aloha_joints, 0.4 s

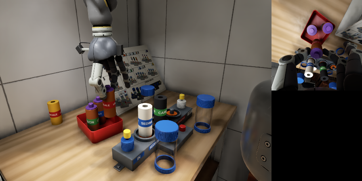R joints -17 40 10 95 -23 54 56, 595 236 885, -1 0 -100, 76 -65 -1, 35, tips 0 -31 175, 30 95 176, 0 28 178, -30 95 176. Torso joints 752. Camera 41 310 1081, 90 -28 -34, -31 -95 -3
[-0.289, 0.704, 0.170, 1.649, -0.401, 0.948, 0.983, 0.23, 0.000, -0.031, 0.175, 0.030, 0.095, 0.176, 0.000, 0.028, 0.178, -0.030, 0.095, 0.176, 0.752]

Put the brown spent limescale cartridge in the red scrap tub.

[-0.287, 0.720, 0.175, 1.651, -0.400, 0.917, 1.000, 0.14, 0.000, -0.013, 0.170, 0.030, 0.094, 0.176, 0.000, 0.001, 0.168, -0.030, 0.094, 0.176, 0.752]
